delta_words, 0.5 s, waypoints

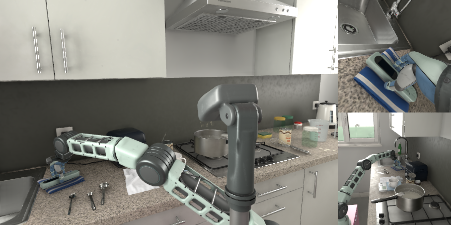R -521 438 879, 2 100 2, -82 1 57, 38, tips 13 12 105, 18 63 106, 3 62 105, -11 61 102, -23 58 92. Camera 468, 0 16 99, 100 3 0

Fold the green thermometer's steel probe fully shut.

R up 1 open 10t500497500i500506500m500507500r500508500l501513500
